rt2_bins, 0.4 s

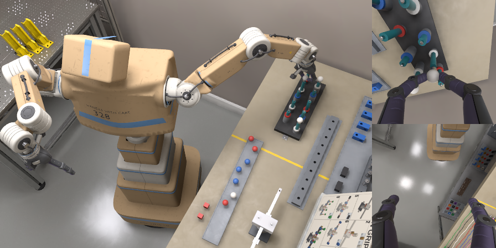R 387 -131 1257, 0 0 -100, 0 100 0, 126, tips 0 -74 146, 0 74 147. L -267 751 987, -20 17 -97, -63 -77 0, 17, tips 0 15 146, 0 -18 146. Base. Camera 778 477 2365, -48 -14 -87, -14 99 -8

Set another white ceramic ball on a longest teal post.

0 128 128 128 128 128 128 0 128 128 128 128 128 128 128 128 122 128 128 128 250 128 128 128 128 128 128 128 128 128
